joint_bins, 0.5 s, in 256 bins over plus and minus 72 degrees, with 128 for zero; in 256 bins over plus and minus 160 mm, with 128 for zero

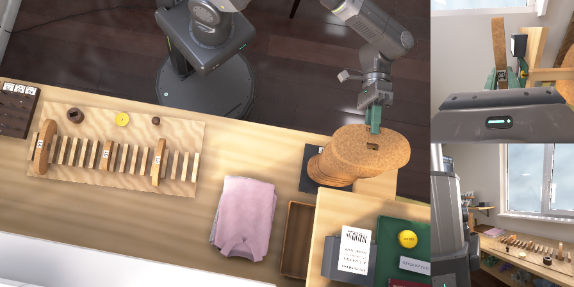R joints -24 38 74 83 -73 21, 688 43 496, 68 -73 0, -4 -4 -100, 20. Torso joints 533. Base. Camera 623 -439 1478, -16 14 -98, 62 78 1

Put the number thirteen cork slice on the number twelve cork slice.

124 139 119 131 120 133 0 128 128 128 128
